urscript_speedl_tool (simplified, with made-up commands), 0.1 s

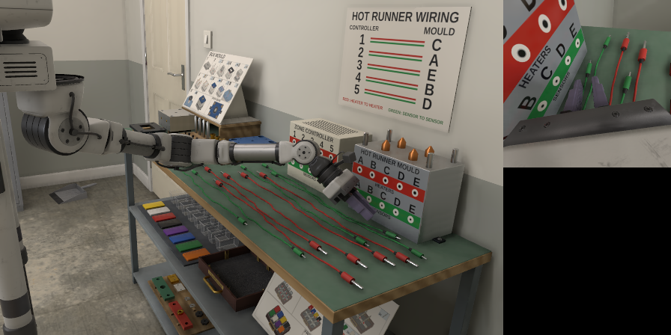R 313 456 1009, 71 58 -40, -49 1 -87, 19. Base. Camera 505, 1 32 95, 100 -3 0

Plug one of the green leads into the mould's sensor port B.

speedl(in_tool([0.012, 0.002, 0.021, 0.00, 0.00, 0.00]), a=5)
rq_move(212)
set_base([0.000, 0.000, 0.00])
